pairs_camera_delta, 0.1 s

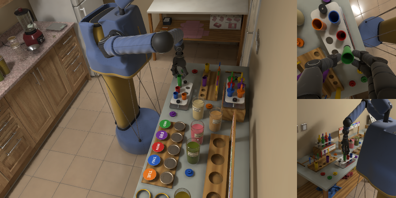R 246 -181 1961, 10 73 68, -73 -41 55, 27, tips 0 -25 176, 15 25 177, -15 25 178. Base. Camera 1397, -11 -73 -68

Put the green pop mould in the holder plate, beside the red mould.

position x=+1 y=+4 z=+4 grip=-15 thumb thumb_x=+0 thumb_y=+11 thumb_z=-4 index index_x=+0 index_y=-10 index_z=-3 middle middle_x=+0 middle_y=-11 middle_z=-3 | base forward=+0 left=+0 turn_left=+0.0
